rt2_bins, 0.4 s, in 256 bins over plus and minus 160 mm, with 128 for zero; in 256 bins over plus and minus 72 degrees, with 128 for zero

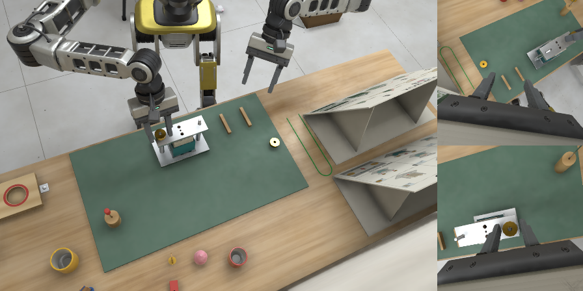R 495 -81 124, 31 10 -94, 31 -95 0, 40. L 395 187 189, 46 -23 -86, -43 -90 1, 62. Base. Camera 949 -64 959, -44 14 -89, 12 99 10

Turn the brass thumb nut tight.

0 128 128 127 119 155 127 161 128 128 128 128 128 128 112 128 128 128
